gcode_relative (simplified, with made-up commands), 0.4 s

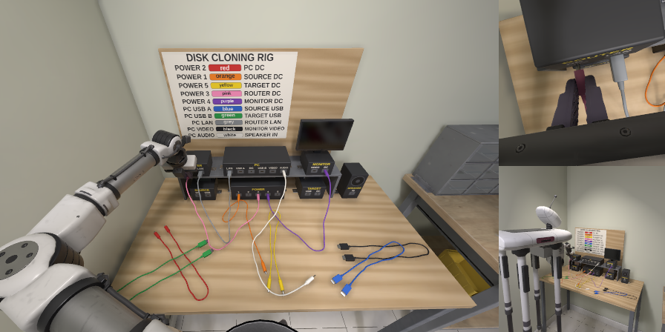R 774 348 185, 40 8 -91, 18 -98 0, 10. Base. Camera 255 14 672, 78 13 -61, 16 -99 0

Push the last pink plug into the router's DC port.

G91 G1 X11.7 Y1.7 Z0.7 A0.0 B0.0 C0.0 S0.0
